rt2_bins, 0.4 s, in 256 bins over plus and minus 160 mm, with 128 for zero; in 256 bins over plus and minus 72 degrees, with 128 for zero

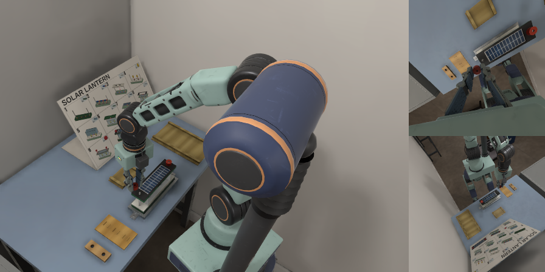R 330 102 188, 0 1 -100, -9 -100 -1, 21. Base. Camera -154 472 1025, 41 -59 -70, -72 -68 15

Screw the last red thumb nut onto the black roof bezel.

0 123 112 119 128 128 145 255 128 128 128
